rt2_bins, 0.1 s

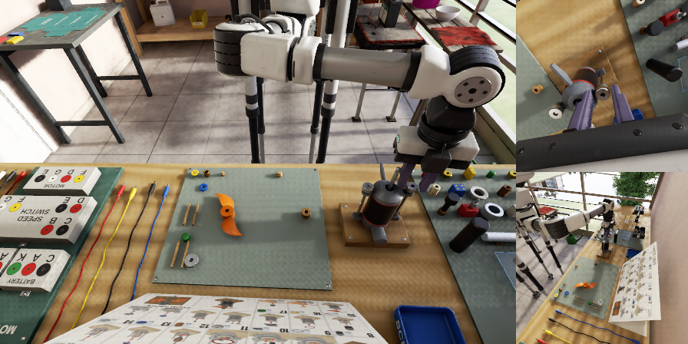R 716 228 160, 1 2 -100, 20 98 3, 28. Base. Camera 1071 -28 582, -67 -9 -74, -7 100 -6

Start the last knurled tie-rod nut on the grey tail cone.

0 128 128 128 128 127 168 189 128 128 128
